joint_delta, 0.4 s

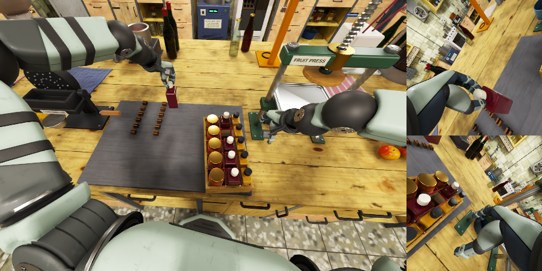R joints 138 37 56 126 54 8 -19, 471 -130 200, 1 0 -100, 97 25 1, 71, tips 13 -2 105, 20 81 106, 6 81 105, -9 34 55. L joints 142 35 31 93 36 -13 -39, 596 264 238, 0 0 -100, -99 12 0, 17, tips 12 -23 104, 20 -53 105, 5 -52 105, -8 -36 47. Torso joints 720. Base. Head 13 56. Camera 125 17 621, 55 12 -83, 22 -98 0

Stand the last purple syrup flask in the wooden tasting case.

R585665468600547472434501t500500500i500500500m500500500r500500500 L535420575581551519636485t501486496i499508497m501506497r500500500 B500500500
